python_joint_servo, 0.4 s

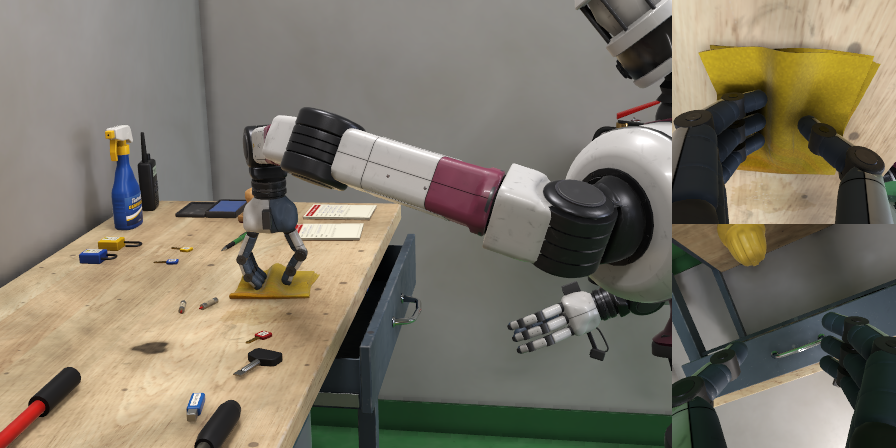R joints 36 56 119 119 -164 -14 -41, 527 -94 755, 59 72 -37, -66 69 29, 68, tips 0 -44 145, 23 42 147, 0 42 147, -23 42 147. L joints 125 36 56 63 -65 -79 73, 702 337 919, 0 0 -100, -61 -79 0, 29, tips 0 22 145, 23 -24 146, 0 -25 146, -23 -26 146. Torso joints 135. Camera -675 1112 1451, 80 -53 -27, -56 -83 -4
right.servo_j([0.630, 0.974, 2.082, 2.084, -2.866, -0.239, -0.721])
right.gripper.move(0.068)
right.move_thumb(0.000, -0.044, 0.145)
right.move_index(0.023, 0.042, 0.147)
right.move_middle(0.000, 0.042, 0.147)
right.move_ring(-0.023, 0.042, 0.147)
left.servo_j([2.188, 0.621, 0.978, 1.104, -1.138, -1.375, 1.268])
left.gripper.move(0.029)
left.move_thumb(0.000, 0.022, 0.145)
left.move_index(0.023, -0.024, 0.146)
left.move_middle(0.000, -0.025, 0.146)
left.move_ring(-0.023, -0.026, 0.146)
torso.move(0.135)

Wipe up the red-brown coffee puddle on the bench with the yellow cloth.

right.servo_j([0.633, 0.974, 2.081, 2.085, -2.864, -0.240, -0.721])
right.gripper.move(0.069)
right.move_index(0.023, 0.043, 0.147)
right.move_middle(0.000, 0.043, 0.147)
right.move_ring(-0.023, 0.043, 0.147)
left.servo_j([2.275, 0.796, 0.940, 1.368, -1.201, -1.347, 1.346])
left.gripper.move(0.031)
left.move_thumb(0.000, 0.023, 0.145)
left.move_ring(-0.023, -0.027, 0.146)
